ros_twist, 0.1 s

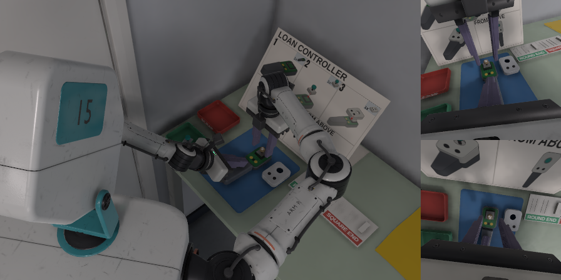R 577 -282 67, 0 0 -100, -66 -75 0, 46. L 526 -228 46, 51 -59 -63, -76 -65 -1, 0. Base. Camera -206 -247 1051, 62 10 -78, 17 -98 1

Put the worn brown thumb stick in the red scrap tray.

right_twist: {linear: {x: 0.011, y: -0.015, z: -0.047}, angular: {x: 0.00, y: 0.00, z: 0.00}}
right_gripper: {position: 0.046}
left_twist: {linear: {x: 0.000, y: 0.000, z: 0.000}, angular: {x: 0.00, y: 0.00, z: 0.00}}
left_gripper: {position: 0.000}
cmd_vel: {linear: {x: 0.000, y: 0.000}, angular: {z: 0.00}}
